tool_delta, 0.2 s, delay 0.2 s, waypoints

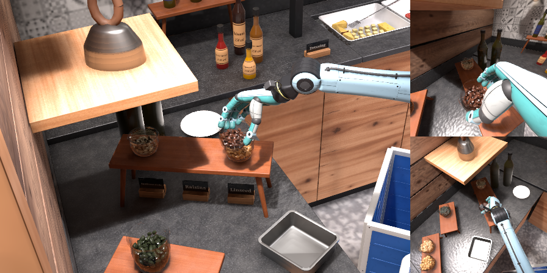R 21 948 1269, -45 83 -33, -61 -1 79, 83, tips 17 7 148, 25 109 149, 4 106 149, -15 102 145, -33 104 130. Camera 1275, -4 60 80, 100 7 0

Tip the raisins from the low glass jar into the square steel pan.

R444397504496492494486t503531497i499482500m500488499r500500500l500501500
